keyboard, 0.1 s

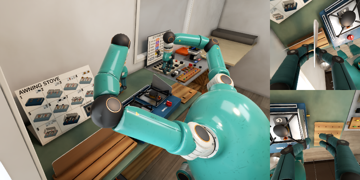R 243 542 1073, 10 99 8, 59 -13 80, 22, tips 0 -20 146, 12 19 146, -12 19 147. L -71 456 649, -12 99 -4, 93 12 35, 0, tips 0 7 144, 12 -6 146, -12 -6 146. Base. Camera 752, 3 55 83, 100 -5 0

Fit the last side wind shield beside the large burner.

L> d7 f7 w12 q4
